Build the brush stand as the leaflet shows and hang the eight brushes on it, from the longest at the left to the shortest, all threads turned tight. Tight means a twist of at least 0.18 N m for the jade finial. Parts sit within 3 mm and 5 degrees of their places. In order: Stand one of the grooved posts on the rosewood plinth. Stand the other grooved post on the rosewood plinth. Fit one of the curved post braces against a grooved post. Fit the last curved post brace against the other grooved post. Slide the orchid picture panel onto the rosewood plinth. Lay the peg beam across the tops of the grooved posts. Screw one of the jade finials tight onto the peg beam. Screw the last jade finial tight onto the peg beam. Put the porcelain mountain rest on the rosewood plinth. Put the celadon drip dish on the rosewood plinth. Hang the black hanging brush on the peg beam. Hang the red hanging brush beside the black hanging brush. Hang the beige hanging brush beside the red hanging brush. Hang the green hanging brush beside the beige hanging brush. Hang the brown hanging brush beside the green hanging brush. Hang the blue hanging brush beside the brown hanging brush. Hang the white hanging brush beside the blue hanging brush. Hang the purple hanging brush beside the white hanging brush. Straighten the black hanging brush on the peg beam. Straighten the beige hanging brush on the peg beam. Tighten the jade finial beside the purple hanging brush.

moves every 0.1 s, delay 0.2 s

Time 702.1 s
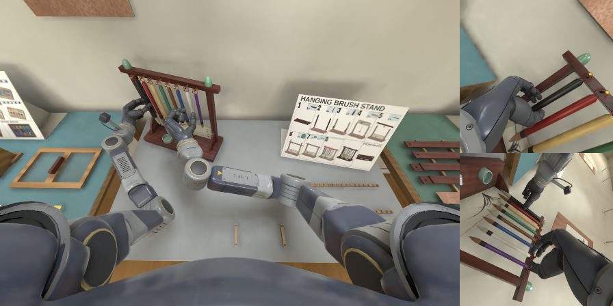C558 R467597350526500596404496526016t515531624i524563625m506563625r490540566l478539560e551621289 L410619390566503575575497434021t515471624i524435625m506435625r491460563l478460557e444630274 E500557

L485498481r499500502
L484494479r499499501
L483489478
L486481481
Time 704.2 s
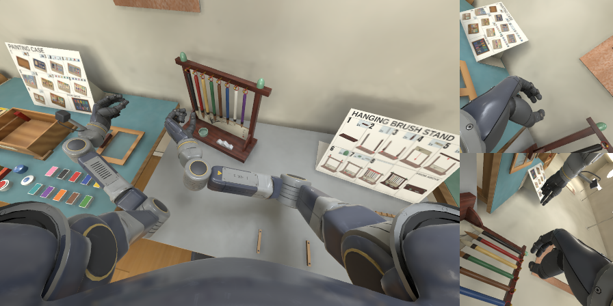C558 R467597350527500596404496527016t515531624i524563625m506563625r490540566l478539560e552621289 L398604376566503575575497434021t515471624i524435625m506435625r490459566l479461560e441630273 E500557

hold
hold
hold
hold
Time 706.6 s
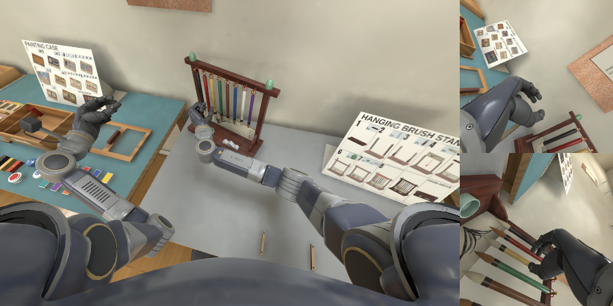C558 R480617383543500590410500543020t514529624i524565625m506565625r490540566l478539560e552618293 L407588354566503575575497434021t515471624i524435625m506435625r490459566l479461560e445634262 E500557

R507499512
R506499510
R506499509
R505499508
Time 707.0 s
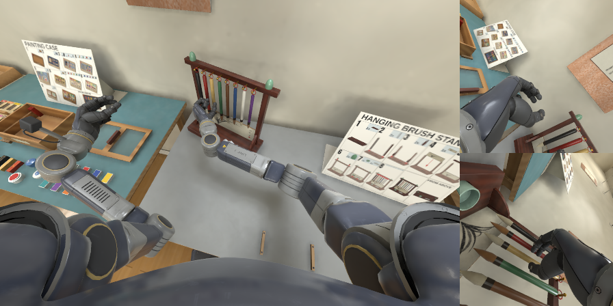C558 R482617388542500591409500542020t514529624i524565625m506565625r490540566l478539560e554616295 L407588354566503575575497434021t515471624i524435625m506435625r490459566l479461560e445634262 E500557

R504499506t501504500i500496500m500496500 L501499499
R502499503t501505500i500495500
Rt500505500i500495500m500496500
R501499499t500504500i500495500m500496500
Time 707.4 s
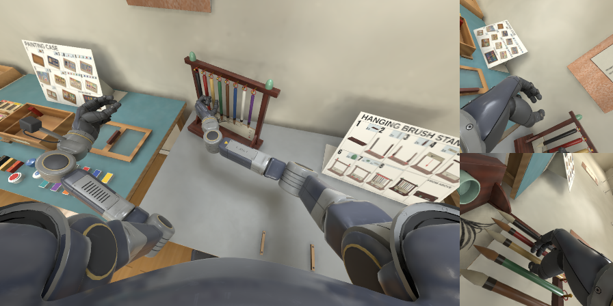C558 R484617392542500591409500542016t515531624i524563625m506562625r490540566l478539560e554615296 L407588354566503575575497434021t515471624i524435625m506435625r490459566l479461560e445634262 E500557

Rt500499500i500499500m500495500
Rt500503499i499499499m500499499
Rt501508498i499498499m500499499r500500497l501500498
hold
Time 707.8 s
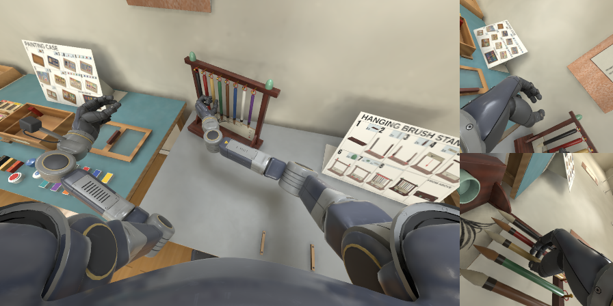C558 R484617392542500591409500542012t515532625i524559626m506559626r490540566l478539560e554615296 L407588354566503575575497434021t515471624i524435625m506435625r490459566l479461560e445634262 E500557

Ri499497499m500498499r500500497l501500497
Ri499495499m500497499r500500497
Rr500500497l500500498
Rt500506498r500500497l500500498
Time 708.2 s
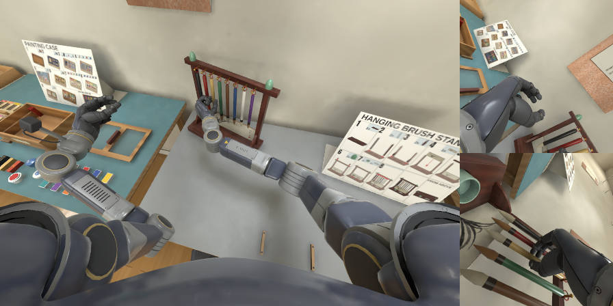C558 R484617392542500591409500542010t515535624i523560625m506560625r490540563l479539557e554615296 L407588354566503575575497434021t515471624i524435625m506435625r490459566l479461560e445634262 E500557

R501498499
R501497499r500501498l500501498
R501496499
R501496499
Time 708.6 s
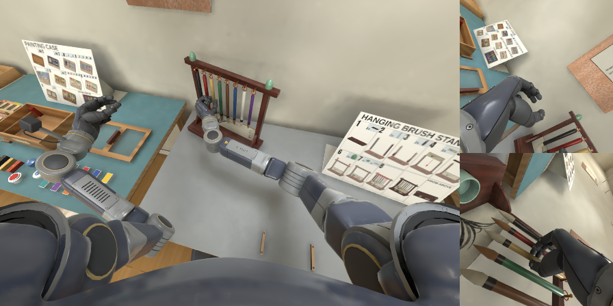C558 R484616392542500591409500542010t515534624i523559626m506560625r491540559l479540554e554615296 L407588354566503575575497434021t515471624i524435625m506435625r490459566l479461560e445634262 E500557

R501497499i500497499r499501499l500501499
hold
hold
R501499499500498501500
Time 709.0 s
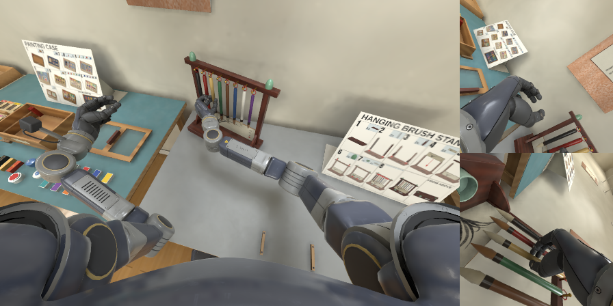C558 R484616392542500591409500542010t515534624i524559625m506560625r490541558l478541553e554615297 L407588354566503575575497434021t515471624i524435625m506435625r490459566l479461560e445634262 E500557

R502499499500496501500
R503500499500494501500
R503500499500494501500
R503500498500494502500
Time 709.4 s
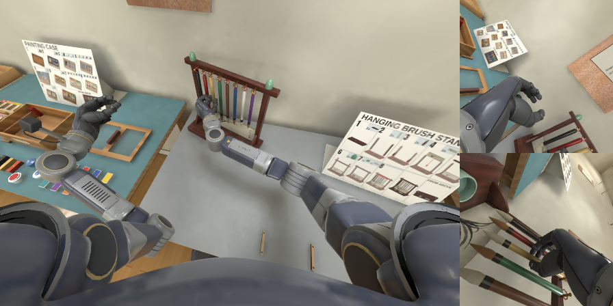C558 R484615392538501592408499538010t515534624i524559625m506560625r490541558l478541553e556615296 L407588354566503575575497434021t515471624i524435625m506435625r490459566l479461560e445634262 E500557

R502500498499494502500
R502500499
R502501500500498500500
hold
